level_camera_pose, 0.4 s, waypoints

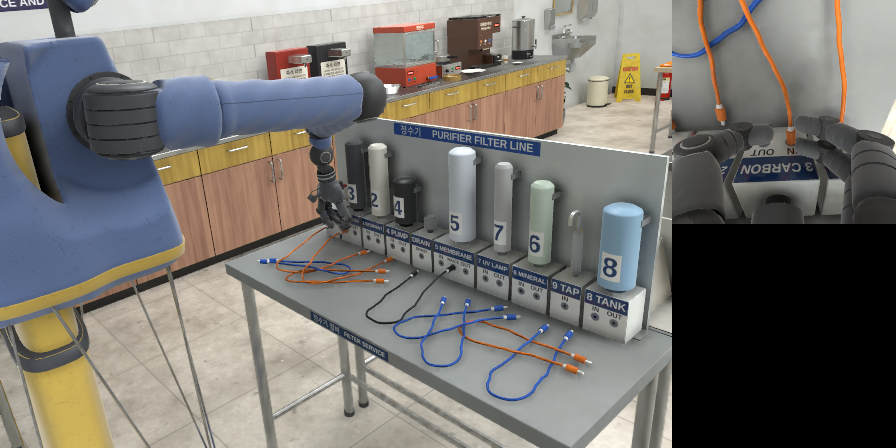R -52 716 1826, 12 99 11, -56 -2 83, 23, tips 0 -23 159, 15 21 160, -15 24 160. Camera 788, -3 36 93, 100 8 0
R487679707512599511444498583023t500500500i500500500m500500500

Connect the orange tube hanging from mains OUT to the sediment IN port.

R498682688502600504446498584022m500497500
